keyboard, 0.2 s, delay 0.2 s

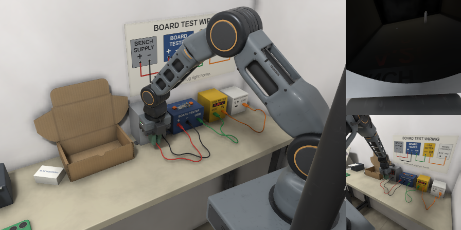R -63 572 792, -5 99 9, 86 0 51, 8. Base. Camera 623, 0 51 86, 100 0 0

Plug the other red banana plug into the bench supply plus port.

> a3 f1 w4 i3 j2 x8
